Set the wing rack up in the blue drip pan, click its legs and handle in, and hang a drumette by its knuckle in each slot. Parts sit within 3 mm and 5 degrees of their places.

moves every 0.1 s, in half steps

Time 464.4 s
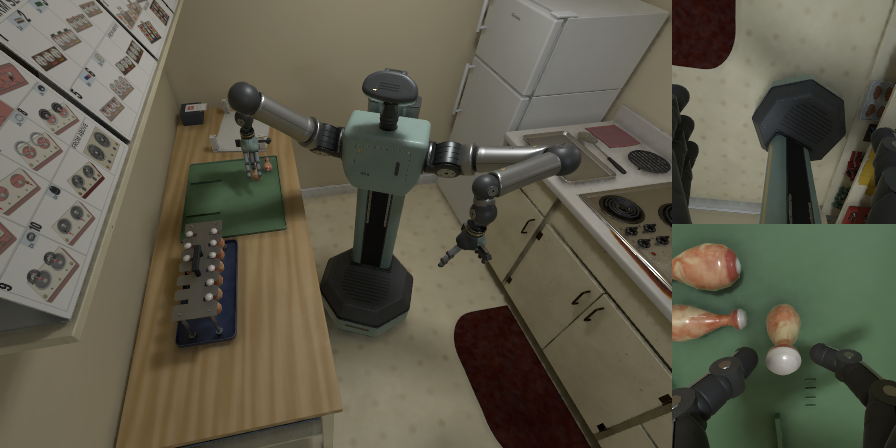C547 R410750576499600501522501402035t500473645i523602629m500525647r477603629e432640514 L615744436501600499403501476126t500576645i523426647m500426647r477426647e678663471

Rt500503499m500497499
Rt500506498i500496503m500492497r500498502
Rt500502500i500501500m500498500r500500499
Rt500504500m500498501
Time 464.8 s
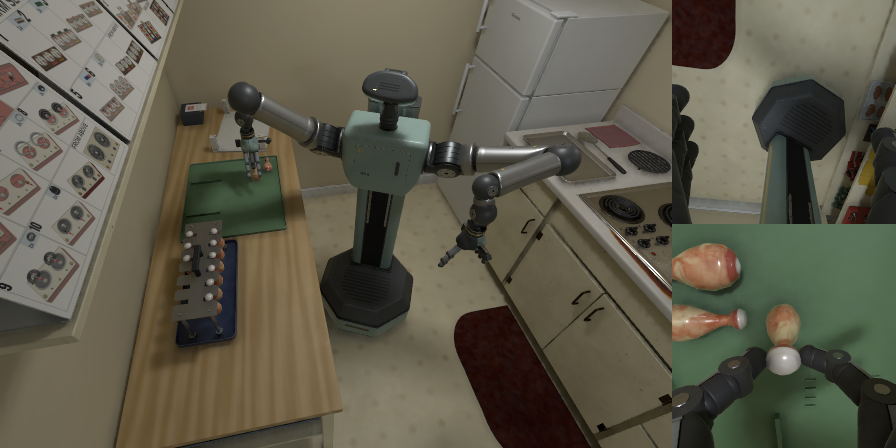C547 R410750576499600501522501402021t500479644i523600631m500518645r477601630e432640514 L615744436501600499403501476126t500576645i523426647m500426647r477426647e678663471

Rt500500501i500502498m500501501r500501499
Rt500503499i500498502m500495498r500501499
Rt500505498i500495505m500489496r500498502
Rt500506497i500494505m500489496r500495504
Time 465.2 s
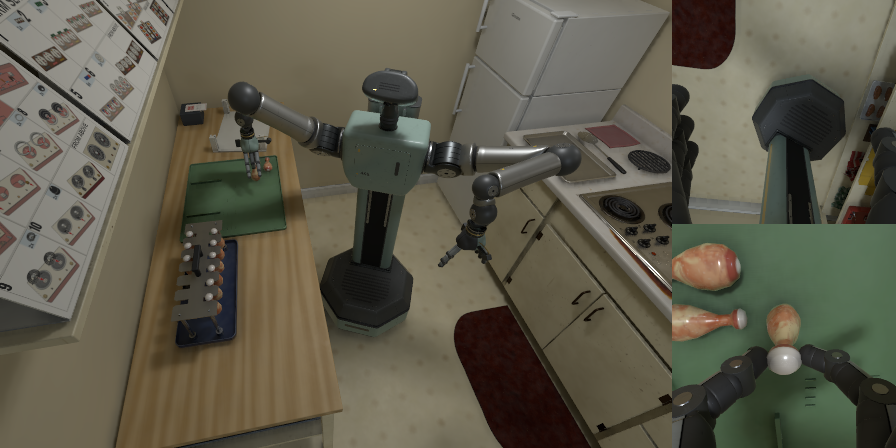C547 R410750576499600501522501402020t500480645i523601631m500518646r477599633e432640514 L615744436501600499403501476126t500576645i523426647m500426647r477426647e678663471

Rt500508497i500494505m500488496r500493505
Ri500494505r500493505
R501496503i500493505r500494504
R501488503r500493504
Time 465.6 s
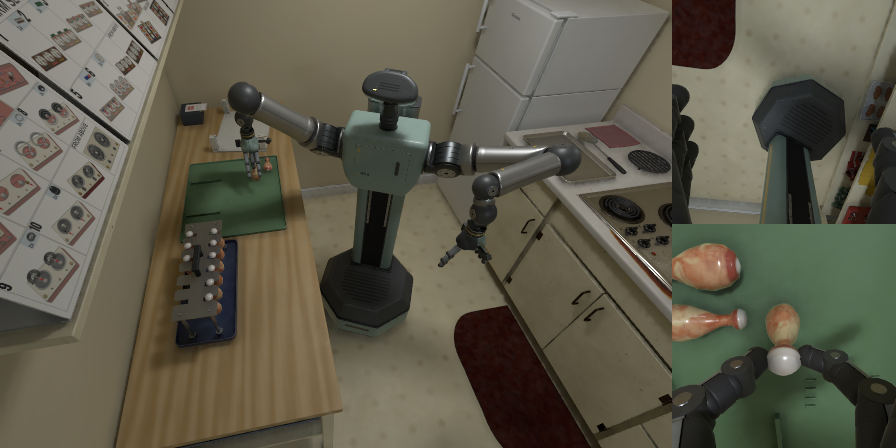C547 R410750576499600501522501402019t500481644i523593637m500517645r477591638e432640514 L615744436501600499403501476126t500576645i523426647m500426647r477426647e678663471

R502476501i500495503r500494504
R502460501i500495503r500494503
R500450500i500494503r500495503
R499454502
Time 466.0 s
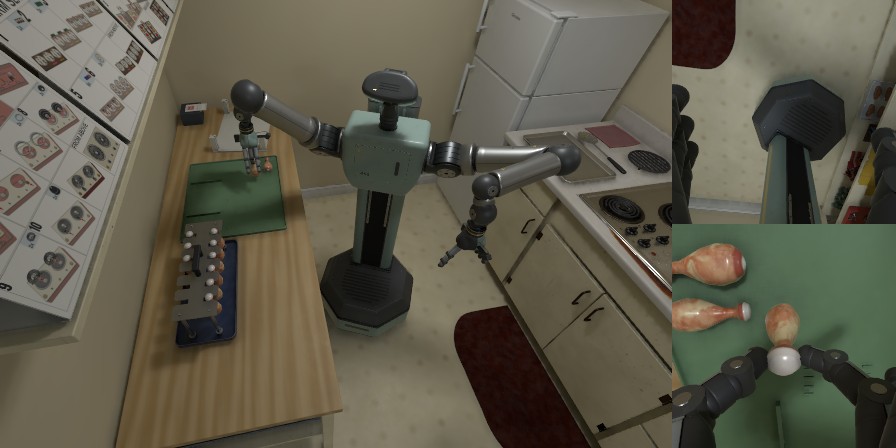C547 R410742576499600501522501402019t500481644i523586641m500517645r477583643e436636512 L615744436501600499403501476126t500576645i523426647m500426647r477426647e678663471

R501470503i500495502r500497501
R501486503i500495502
Ri500495502
Rr500497501
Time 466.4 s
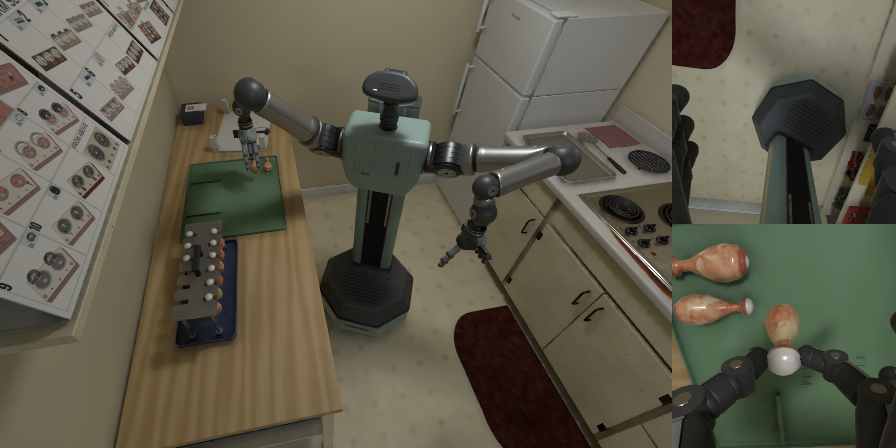C547 R410739576499600501522501402019t500481644i523580644m500517645r477580644e438635512 L615744436501600499403501476126t500576645i523426647m500426647r477426647e678663471

hold
B501500500
B505502500
B512506500
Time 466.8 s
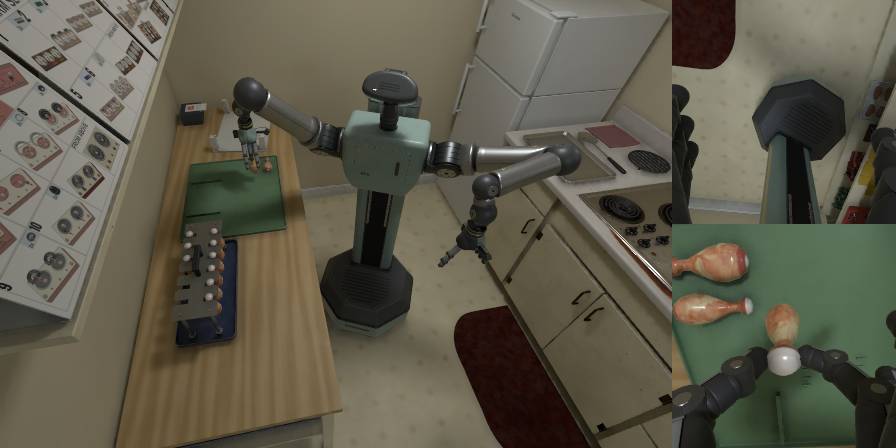C547 R410739576499600501522501402019t500481644i523578645m500517645r477578645e438635511 L615743435501600499403501476126t500576645i523426647m500426647r477426647e678663470

B521511500
R503496495500500500500 B531515500
B539518500
B545521500
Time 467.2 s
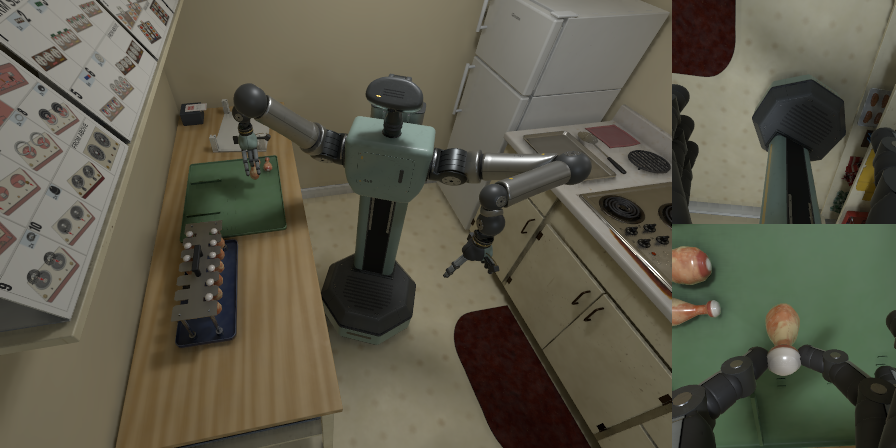C547 R413739562499600500522500402019t500481644i523578645m500517645r477578645e440635498 L618743422501600499403501476126t500576645i523426647m500426647r477426647e681663456

B551524500
B555527500
B559528500
B560529499
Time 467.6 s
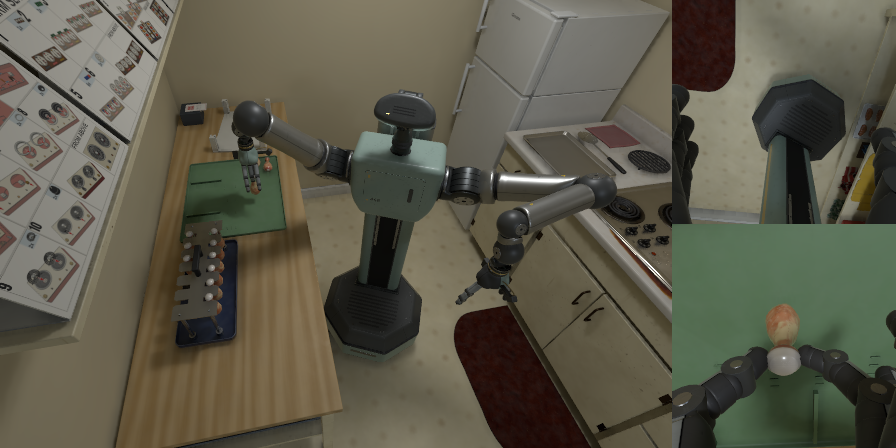C547 R418739536499600500522501402019t500481644i523578645m500517645r477578645e445635472 L623744396501600499403501476126t500576645i523426647m500426647r477426647e685663431

B562530499
B562530500
B560528500
R501498503 B557527500
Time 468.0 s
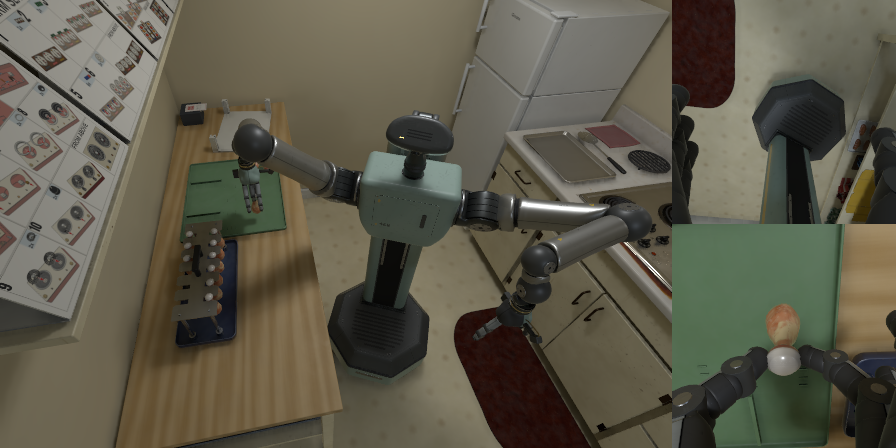C547 R424738507499600501522501402019t500481644i523578645m500517645r477578645e451635443 L628744367501600499403501476126t500576645i523426647m500426647r477426647e691663401

B551525500
B547523500
B540519500
B533515500
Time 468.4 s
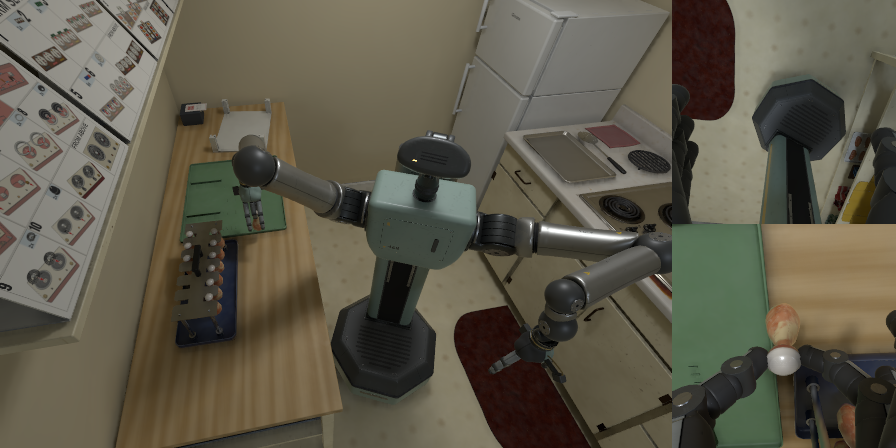C547 R428738485499600501522501402019t500481644i523578645m500517645r477578645e455635421 L633744344501600499403500476126t500576645i523426647m500426647r477426647e696663379

B524511500
B516507500
B507503500
hold
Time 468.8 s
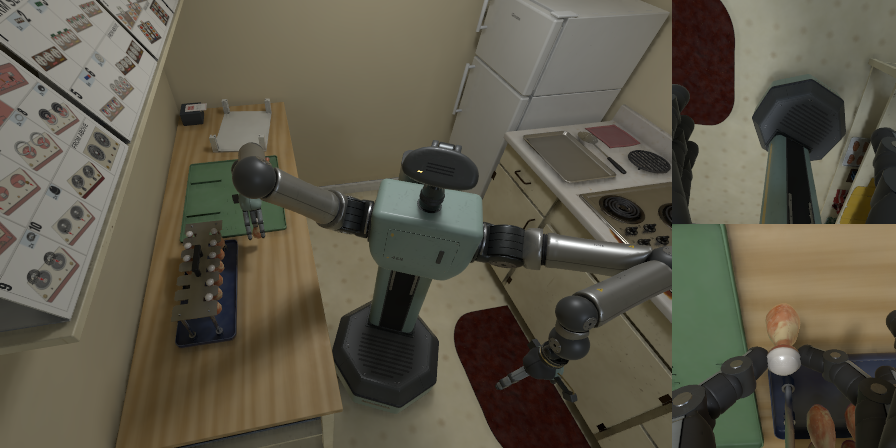C547 R429738476499600501522501402019t500481644i523578645m500517645r477578645e456635413 L634744336501600500403501476126t500576645i523426647m500426647r477426647e697663371

hold
R500498484
R501496462
R504492433
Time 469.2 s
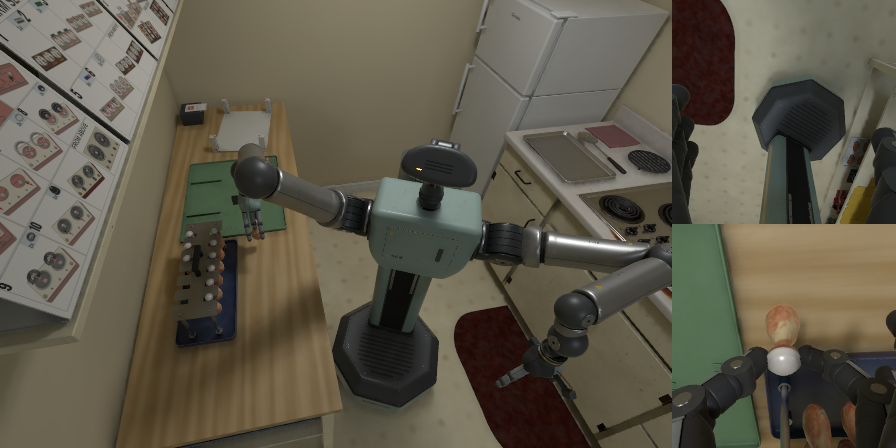C547 R429738474499600500522501402019t500481644i523578645m500517645r477578645e458635410 L634743337501600499403501476126t500576645i523426647m500426647r477426647e697663371

R504490408500502500500
R504488396
R505490395
R504490396
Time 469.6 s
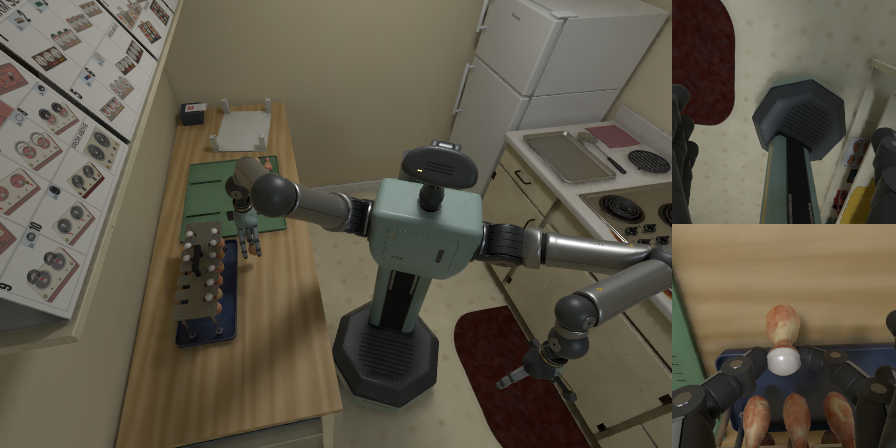C547 R429736451499600501521501402019t500481644i523578645m500517645r477578645e471634395 L634744336501600499403501476126t500576645i523426647m500426647r477426647e697663371

R504490396499502502500
R502490395
R503490394e569500464
R501490394e564500472
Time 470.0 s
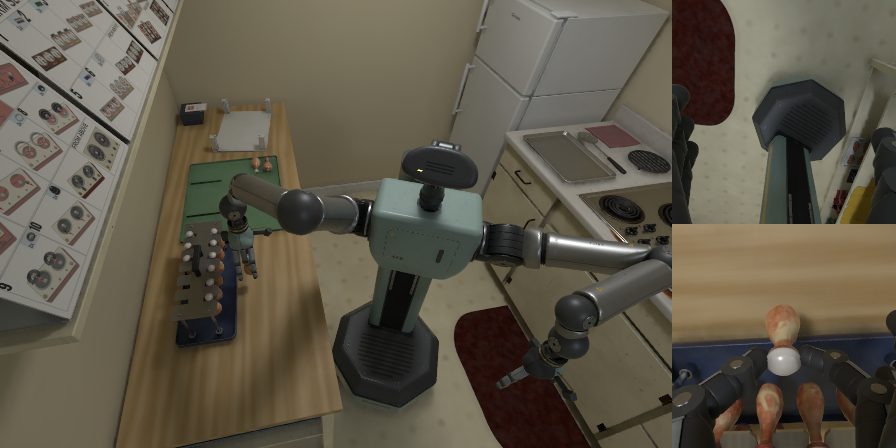C547 R430734428498600501520501402019t500481644i523578645m500517645r477578645e487635384 L634744336501600499403501476126t500576645i523426647m500426647r477426647e697663371

R501488394e560502477
R502490395498502499500e553504480
R502490395e547504483
R500490396499502502500e540504486
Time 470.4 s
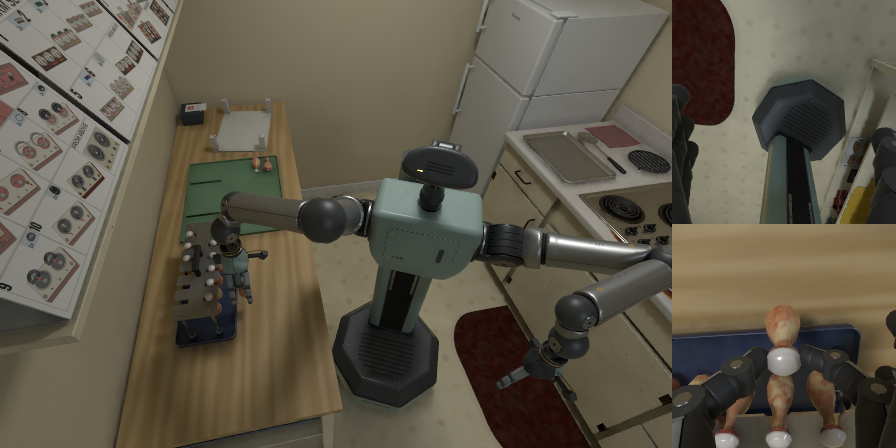C547 R430732404498600500519501402019t500481644i523578645m500517645r477578645e499636379 L634744336501600499403501476126t500576645i523426647m500426647r477426647e697663371

R500490396e534504489
R499490393
R493490399
R470488407497502501500
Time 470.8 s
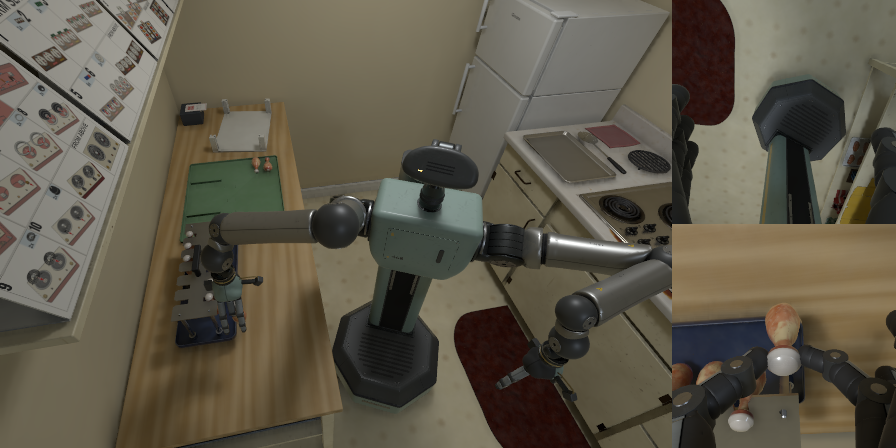C547 R430730380497600501518501402018t500481644i523578645m500517645r477578645e504637377 L634744336501600499403501476126t500576645i523426647m500426647r477426647e697663371

R444488422
R416490450
R405492478497500501500
R420494495
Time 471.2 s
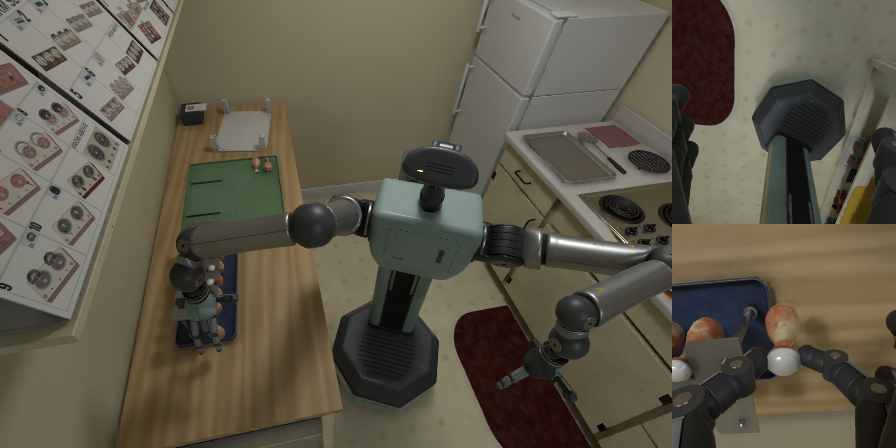C547 R414728367497600500517501401018t500481644i523578645m500517645r477578645e489639379 L634744336501600499403500476126t500576645i523426647m500426647r477426647e697663371

R449494501
R478494501
hold
hold
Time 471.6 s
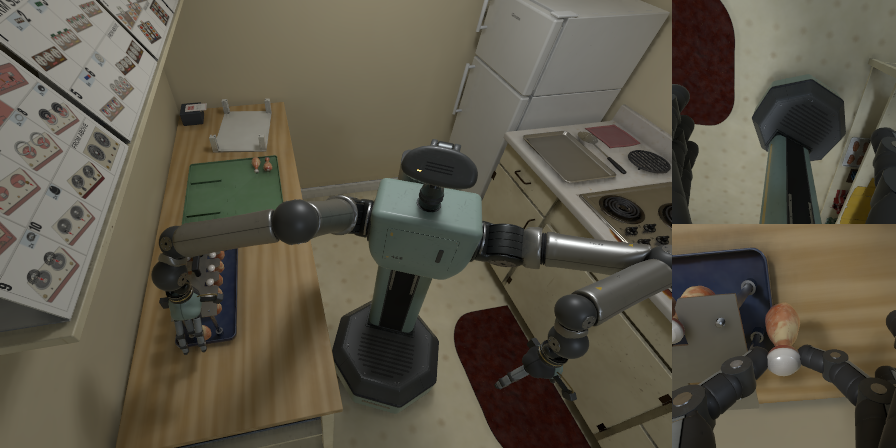C547 R407727367497600499517500402018t500481644i523578645m500517645r477578645e483639382 L634744336501600499403501476126t500576645i523426647m500426647r477426647e697663371

hold
R484498500499500502500
R465498496500500504500
R443496490499502506500
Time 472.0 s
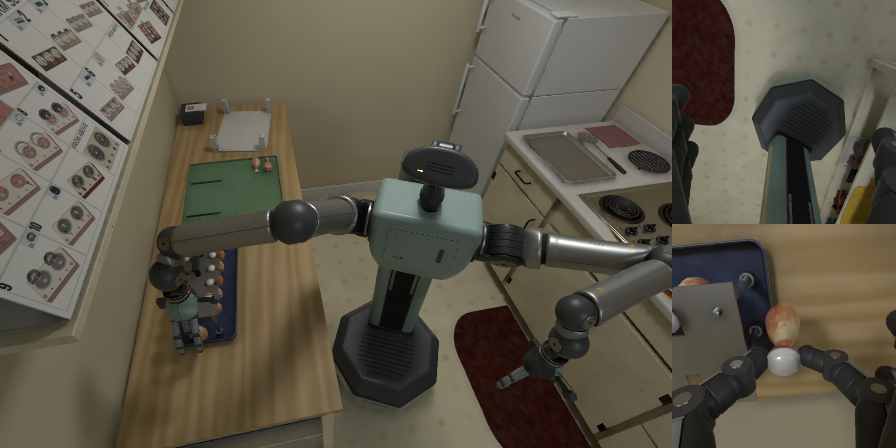C547 R404727367495600499517500401018t500481644i523578645m500517645r477578645e481640382 L634744336501600499403500476126t500576645i523426647m500426647r477426647e697663371

R426494485498500508500
R417494484498500508500
R417496487498500508500t500507498m500488495
R419496500497500510500
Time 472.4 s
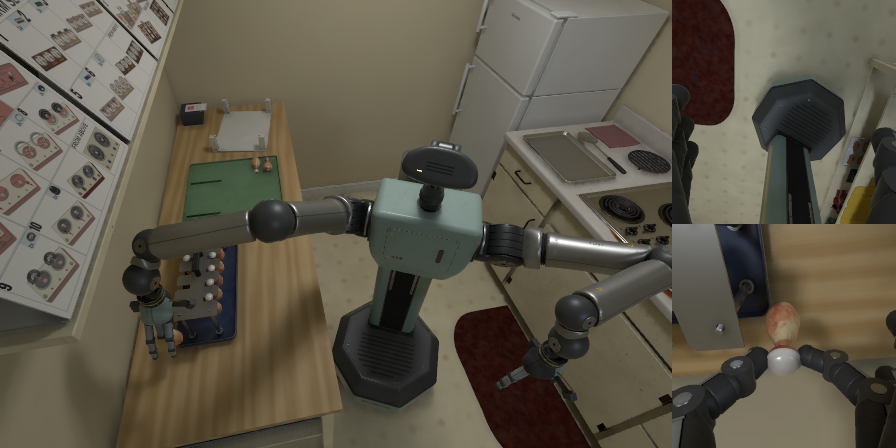C547 R387726363490599498517500401018t500481644i523578645m500517645r477578645e467644387 L634744336501600499403500476126t500576645i523426647m500426647r477426647e697663371

R428498517498500508500
R455502539
R477506560
R489506567
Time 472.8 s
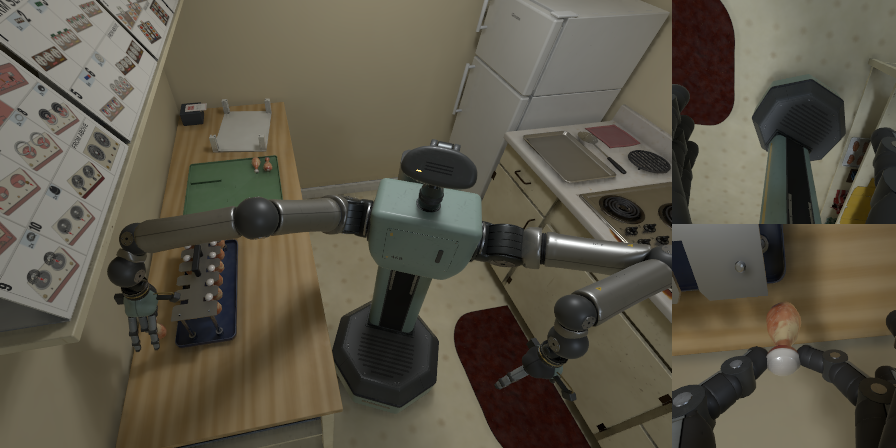C547 R375727371487599498517500401018t500480644i523578645m500516645r477578645e460647392 L634744336501600499403501476126t500576645i523426647m500426647r477426647e697663371

R492506569501500503500
R492506569
R491504568
R490504570
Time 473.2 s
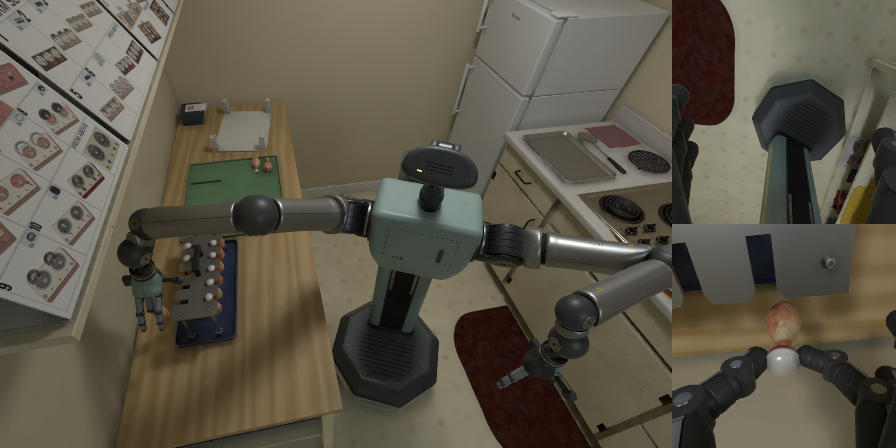C547 R373729385486599498517501401018t500480644i523578645m500516645r477578645e459646393 L634744336501600499403501476126t500576645i523426647m500426647r477426647e697663371

R490504570
R490504570
R491504568
R491506568
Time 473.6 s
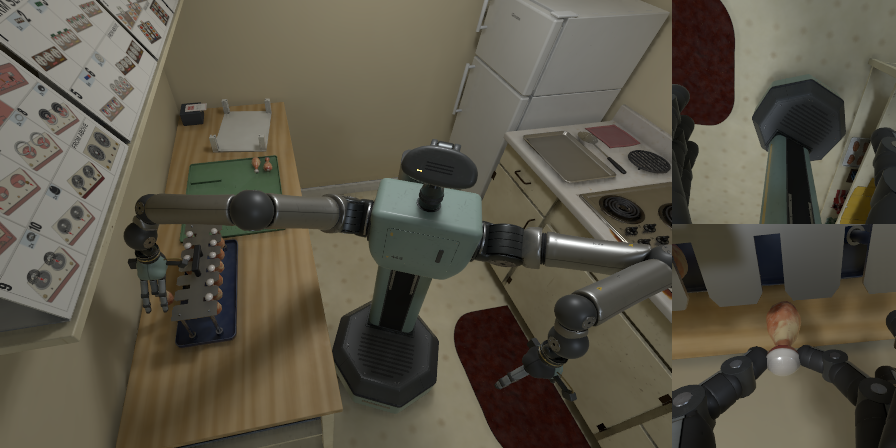C547 R371730400486599498517501401018t500480644i523578645m500516645r477578645e456646397 L634744336501600499403501476126t500576645i523426647m500426647r477426647e697663371

R491506568
R493504556
R495500541
R499498522
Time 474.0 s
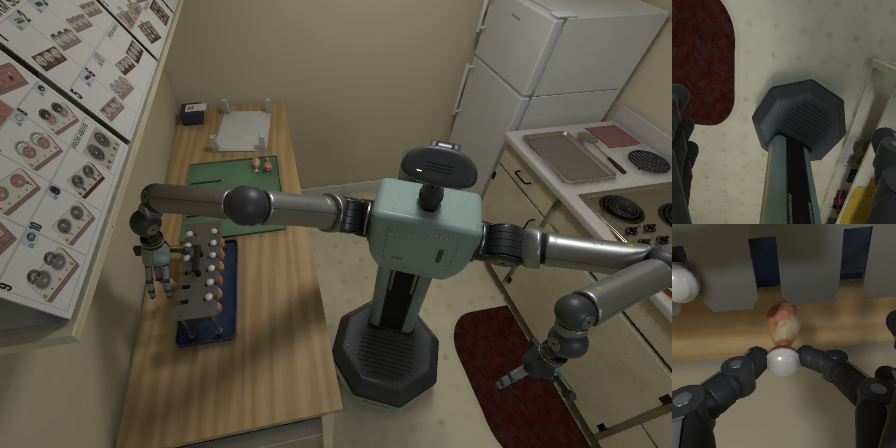C547 R369731412486599498517501401018t500480644i523578645m500516645r477578645e453647401 L634744337501600499403501476126t500576645i523426647m500426647r477426647e697663371

hold
R502498501
hold
hold
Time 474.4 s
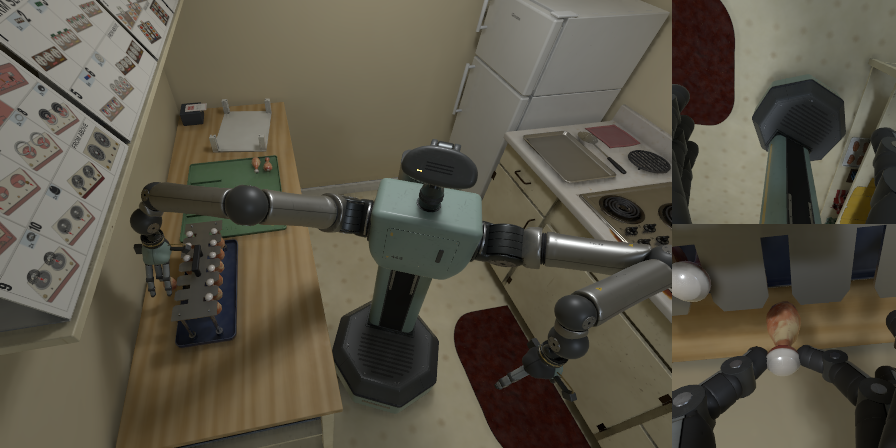C547 R368732413486599499517501401018t500480644i523578645m500516645r477578645e452647401 L634744336501600499403501476126t500576645i523426647m500426647r477426647e697663371

hold
R502496501
R503496499
hold
hold
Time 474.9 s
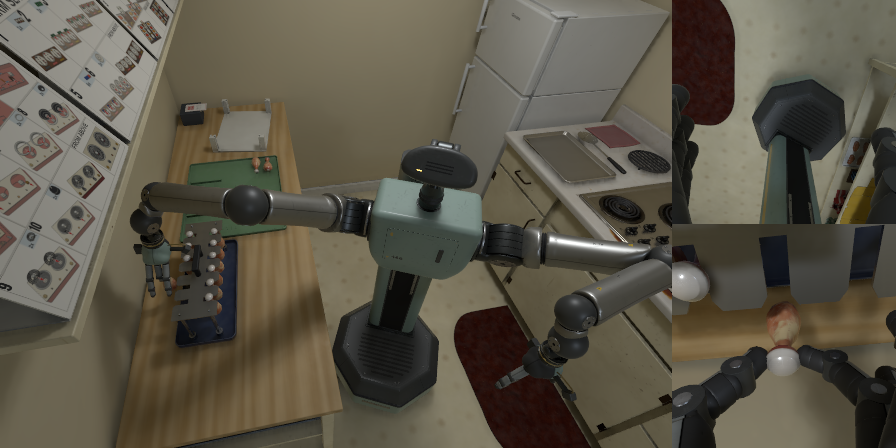C547 R369731413486599499517501401018t500480644i523578645m500516645r477578645e452647401 L634744336501600499403501476126t500576645i523426647m500426647r477426647e697663371

hold
R511498504499500495500
R522498506499498490500
R534498508499498486500
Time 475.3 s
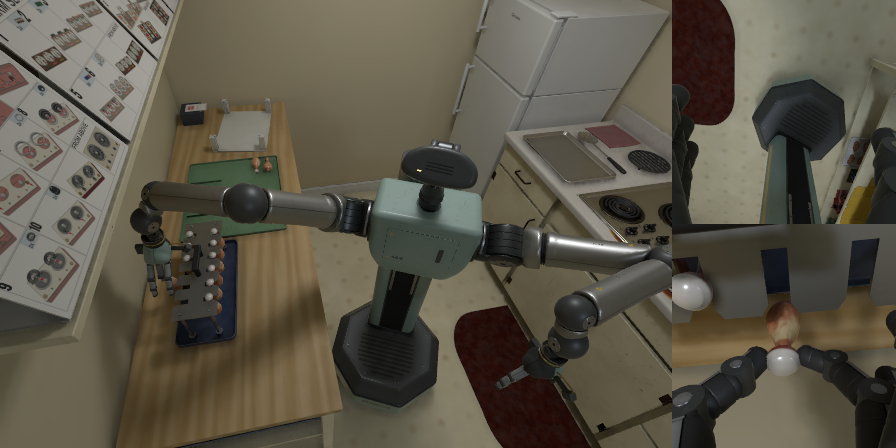C547 R371732413490599498517500402018t500480644i523578645m500516645r477578645e452646403 L634744336501600499403501476126t500576645i523426647m500426647r477426647e697663371

R545500510500500484500
R548500509
R542498508
R534500506501500498500
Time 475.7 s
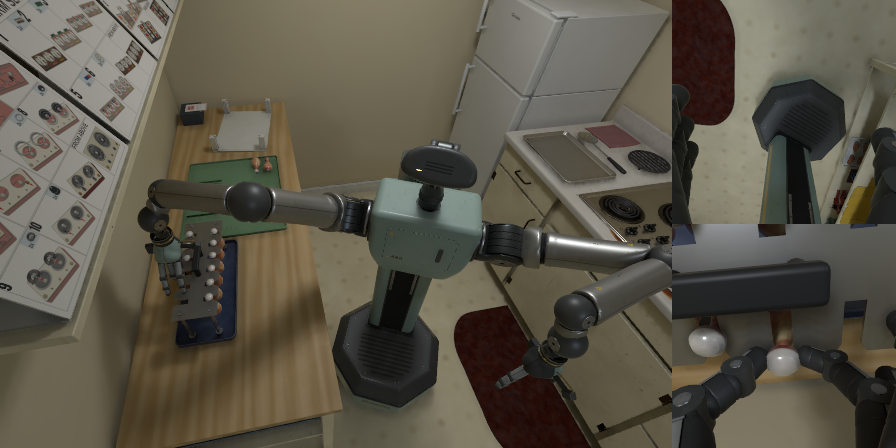C547 R380732415497600498517499402018t500480644i523578645m500516645r477578645e455644401 L634744337501600499403501476126t500576645i523426647m500426647r477426647e697663371

R524504507
R512504507
hold
hold
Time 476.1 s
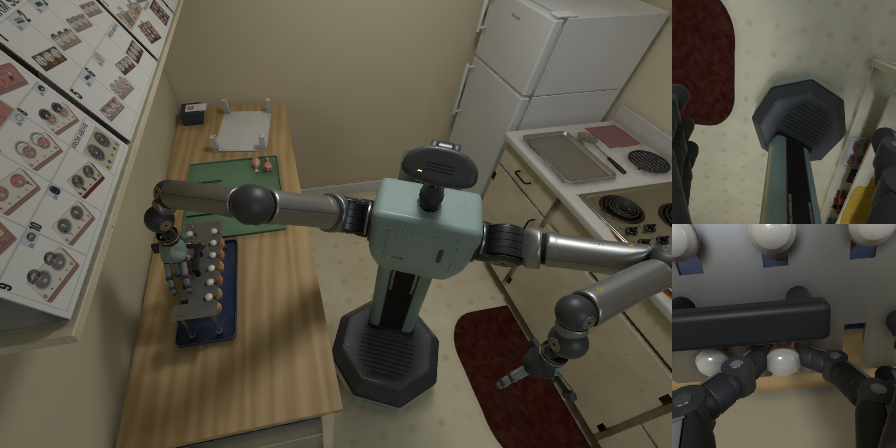C547 R383733416497600499517499402018t500481644i523578645m500516645r477578645e456644399 L634744336501600499403501476126t500576645i523426647m500426647r477426647e697663371

hold
R500500500
R498500499
hold
hold
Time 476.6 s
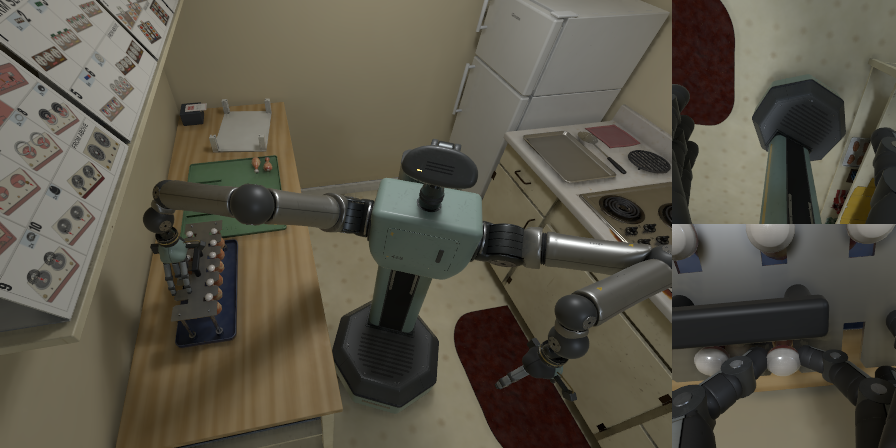C547 R383733415498600499517499402018t500480644i523578645m500516645r477578645e456644399 L634744336501600499403501476126t500576645i523426647m500426647r477426647e697663371

hold
Rt500504499m500494498
Rt500501500m500499500
Rt500499500m500501500
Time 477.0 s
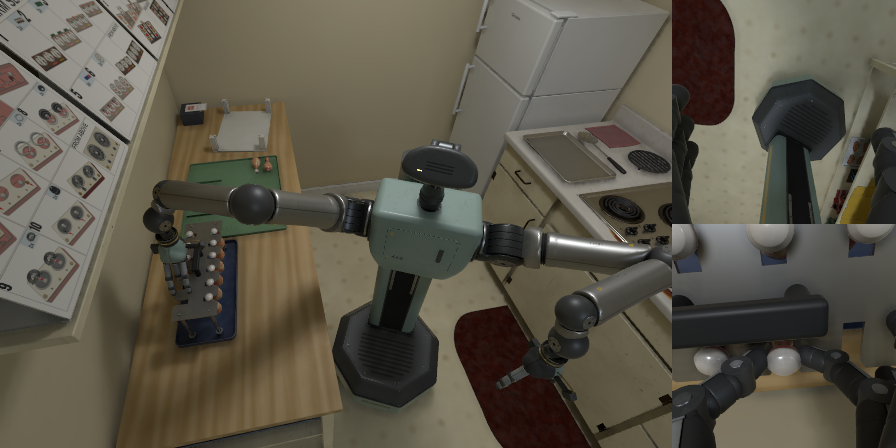C547 R383733415497600499517499402020t500480644i523578645m500518646r477578645e456644399 L634744336501600499403501476126t500576645i523426647m500426647r477426647e697663371

hold
Rt500498500m500500499
Rt500498500m500500499
Rt500494500m500503500
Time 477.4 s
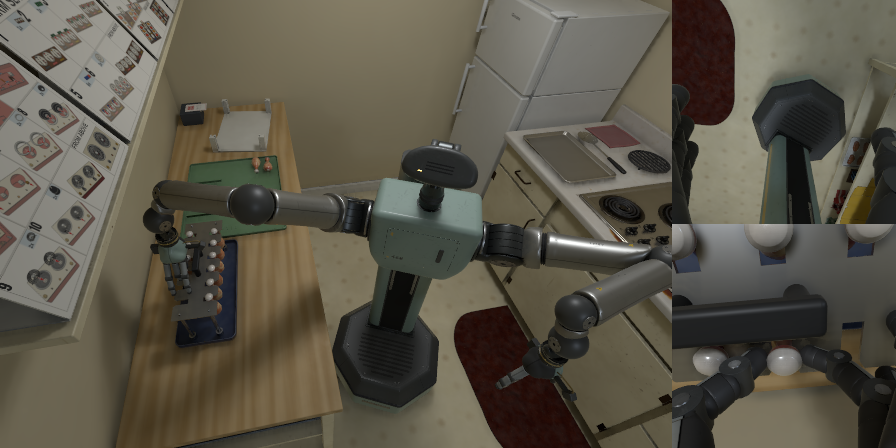C547 R383733415497600499517499402022t500479644i523578645m500519645r477578645e456644399 L634744336501600499403501476126t500576645i523426647m500426647r477426647e697663371

Rt500494500m500504500
Rt500494500m500503500
Rt500495501m500501500
R501496503
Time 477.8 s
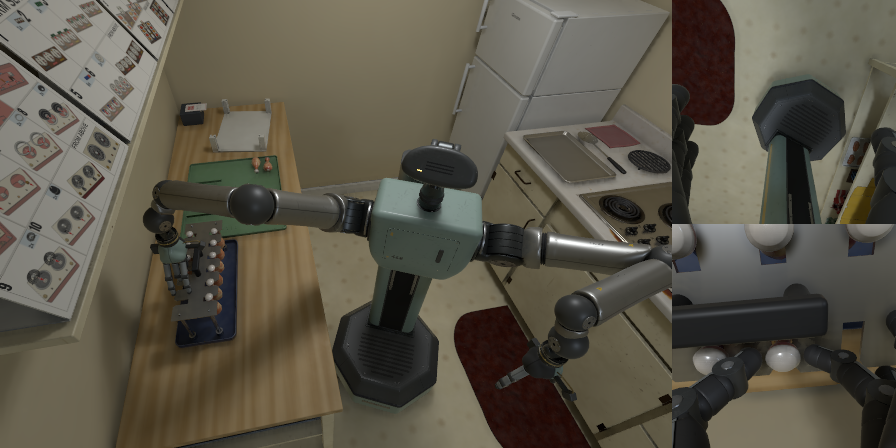C547 R383733415497600499517499402030t500474644i523578645m500522645r477578645e456644399 L634744336501600499403501476126t500576645i523426647m500426647r477426647e697663371

R501486503
R502472501t500499500i500506497r500506497
R502458501t500501500i500513493m500501501r500513493
R502456501i500514492m500502501r500514492
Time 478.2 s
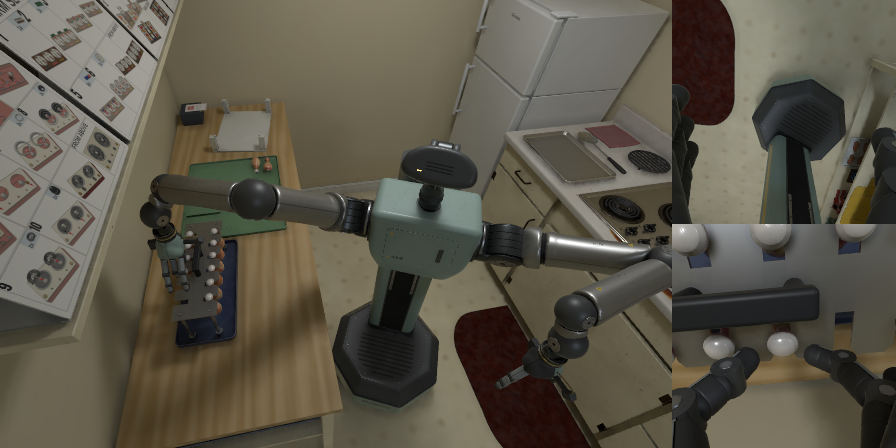C547 R383726415497600499517499402032t500473645i523586641m500523646r477586641e457641401 L634744336501600499403501476126t500576645i523426647m500426647r477426647e697663371

R502466501i500516490m500502501r500513492
R502480501i500513491r500511492
R501492503m500501500r500509493
Ri500505496m500501500r500507495
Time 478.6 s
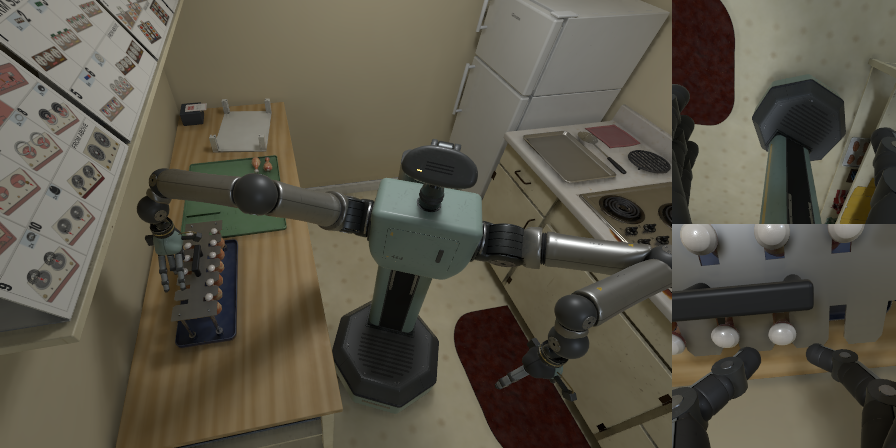C547 R383723415497600499517499401033t500473645i523601631m500524646r477599632e458639403 L634744336501600499403501476126t500576645i523426647m500426647r477426647e697663371

hold
Rr500503498
hold
B496498500
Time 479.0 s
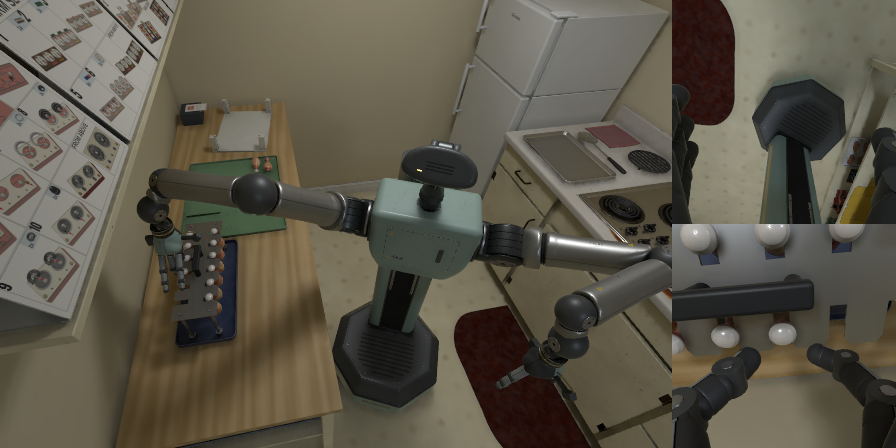C547 R383723415497600499517499402034t500474645i523603629m500525646r477603629e458639403 L634744336501600499403501476126t500576645i523426647m500426647r477426647e697663371

B491496501
B486494501
B481492501
B476490501
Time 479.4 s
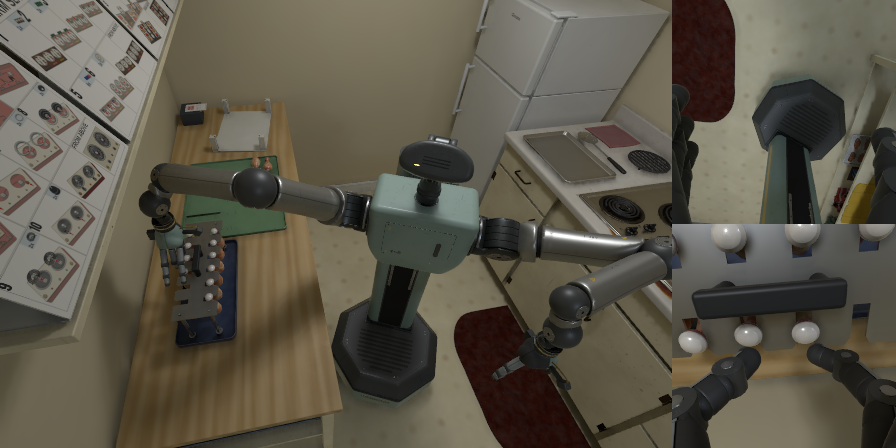C547 R382723422497600499518499402034t500474645i523603629m500525646r477603629e457639408 L633744344501600499403501476126t500576645i523426647m500426647r477426647e696663378

B471488502
B467486502
B462484502
B459483503
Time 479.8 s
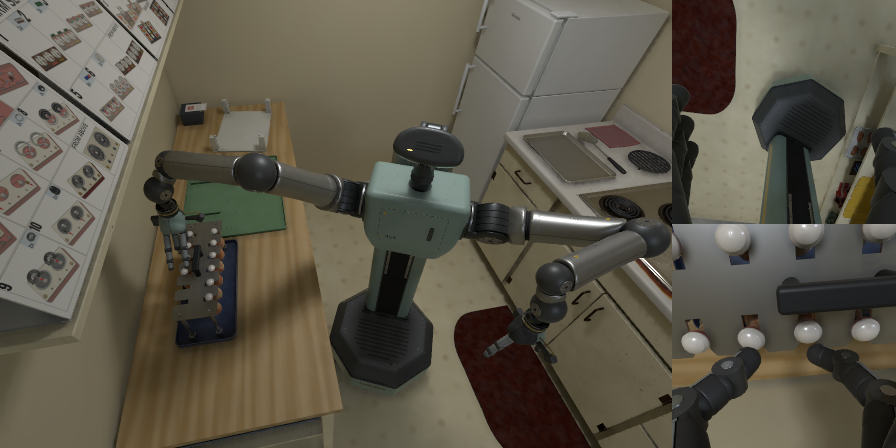C547 R379723437497600499518499402034t500474645i523603629m500525646r477603629e455639423 L631744360501600499403501475126t500576645i523426647m500426647r477426647e694663393

B456481503
B451479503
B448478503
B444476503
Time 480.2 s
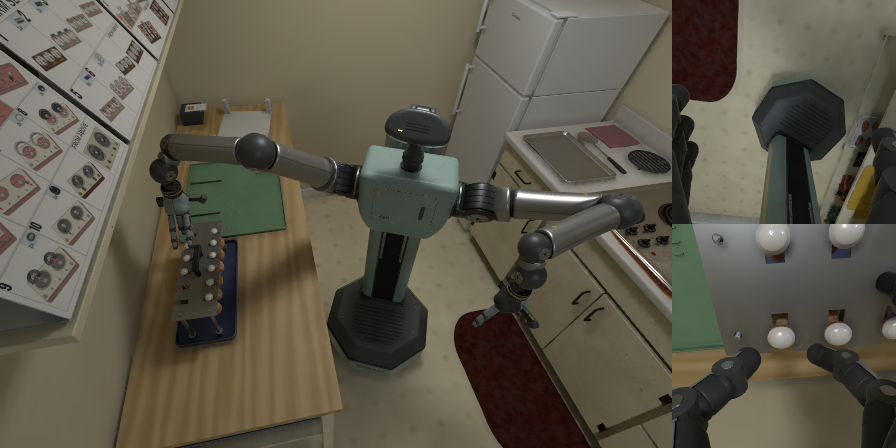C547 R376723458497600499519499402034t500474645i523603629m500525646r477603629e452639444 L629744384501600499403501474126t500576645i523426647m500426647r477426647e692663417

B442475504
B439474504
B438474504
B436472504
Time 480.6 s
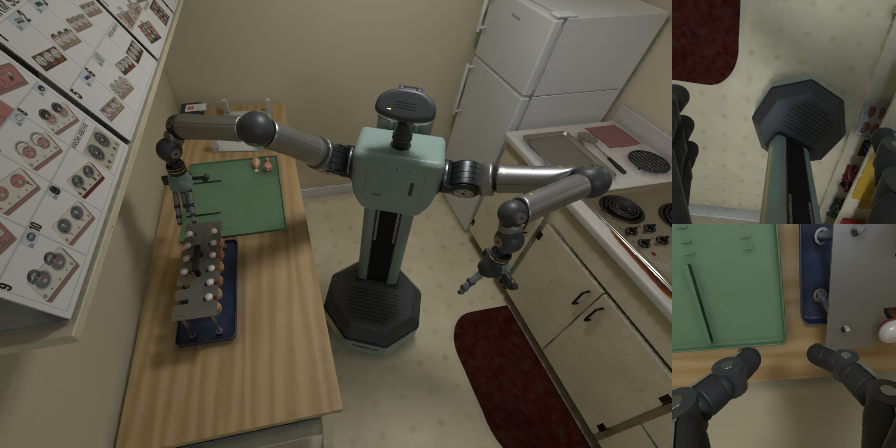C547 R372723484498600499520499402034t500474645i523603629m500525646r477603629e448639471 L625744413501600499404501473126t500576645i523426647m500426647r477426647e688663446

B434472504
B433472504
B432471504
B432470504
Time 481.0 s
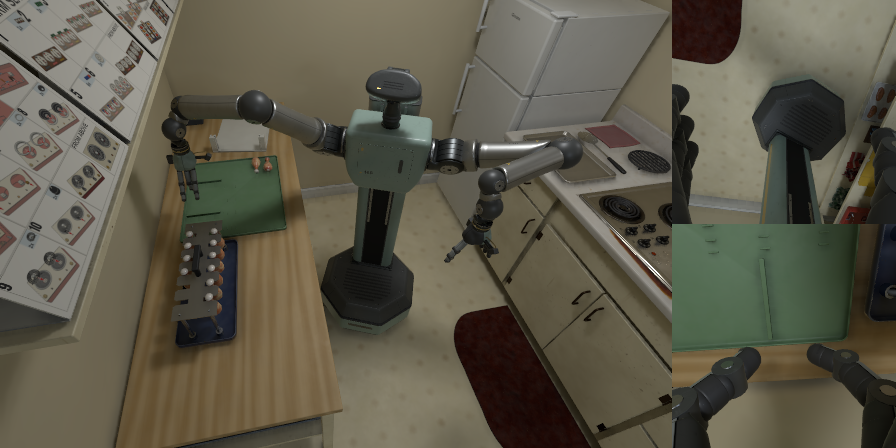C547 R366723513497600498521499402034t500474645i523603629m500525646r477603629e443639500 L621744445501600499404501472126t500576645i523426647m500426647r477426647e683663479

B430470504
B430471504
B431471504
B433471504
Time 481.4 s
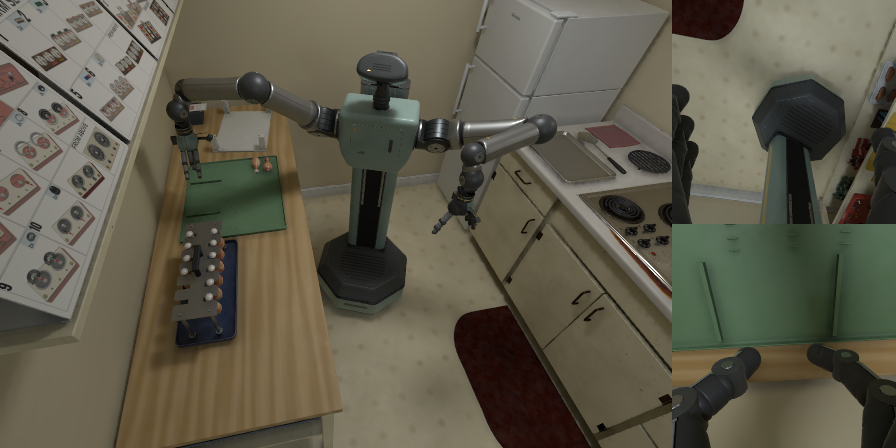C547 R361723543498600498523499403034t500474645i523603629m500525646r477603629e438639531 L616744478501600499404501471126t500576645i523426647m500426647r477426647e678663512

B434471505
B437473504
B437473504
B439474504
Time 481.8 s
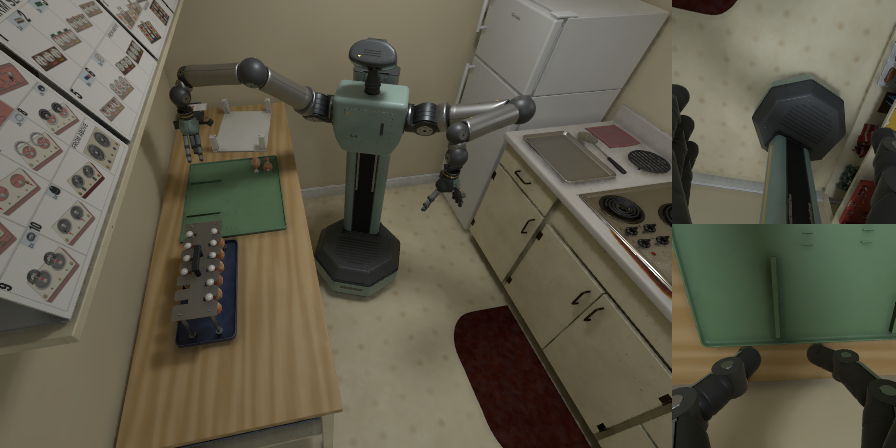C547 R355723570498600499524499403034t500474645i523603629m500525646r477603629e432639559 L611744508501600499405501469126t500576645i523426647m500426647r477426647e672663544

B442475504
B445477503
B448478503
B452480503
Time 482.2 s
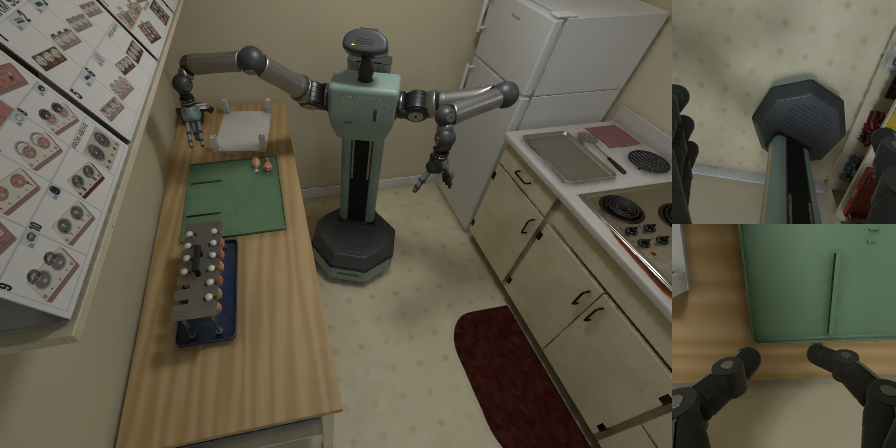C547 R350723593498600498525499403034t500474645i523603629m500525646r477603629e427639584 L606743534501600499405501468126t500576645i523426647m500426647r477426647e667663571

B455481503
B459483502
B463484502
B468486502
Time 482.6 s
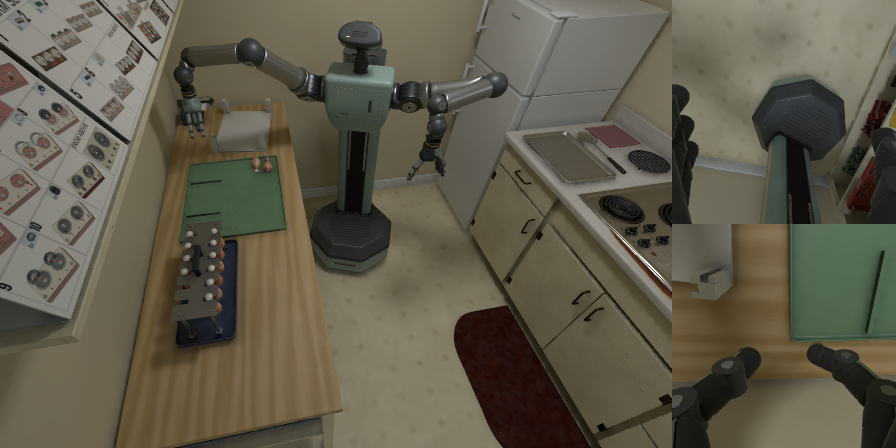C547 R346723610498600498526499403034t500474645i523603629m500525646r477603629e423639602 L603744553501600499405501468126t500576645i523426647m500426647r477426647e663663591

B472488502
B476490502
B481492501
B486494501
